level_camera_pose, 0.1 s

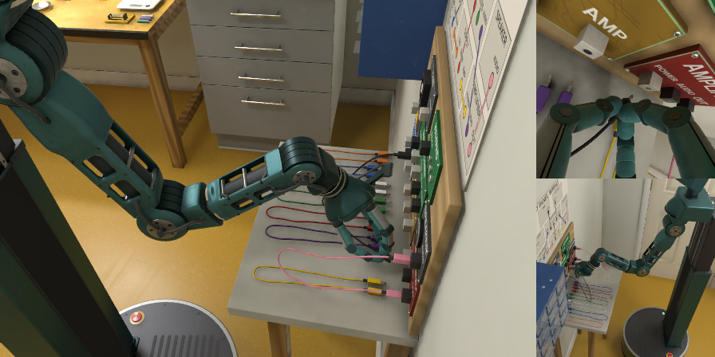R 168 688 509, 54 69 -48, -32 -36 -88, 1, tips 0 -13 152, 1 1 146, -11 7 152. Camera 746, -4 69 72, 100 6 0
R542672377554569452468464412001t500500500i500500500m500500500

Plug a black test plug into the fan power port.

R542671378554569452468464412000t500511495i497499498m514492492
